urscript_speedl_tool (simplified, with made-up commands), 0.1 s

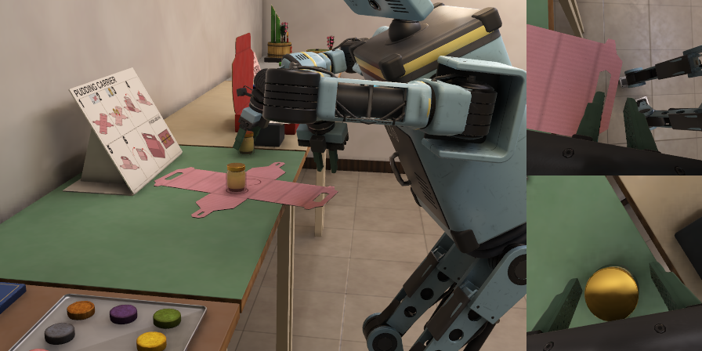R -56 481 1929, -35 91 20, 47 0 88, 84. L 157 430 1484, 17 91 38, 91 -1 -40, 25. Base. Camera 517, 0 29 96, 100 0 0

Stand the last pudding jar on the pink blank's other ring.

right: speedl(in_tool([-0.003, 0.002, 0.007, 0.00, 0.00, 0.00]), a=5)
right: rq_move(61)
left: speedl(in_tool([0.000, 0.000, 0.000, 0.00, 0.00, 0.00]), a=5)
left: rq_move(197)
set_base([0.000, 0.000, 0.00])
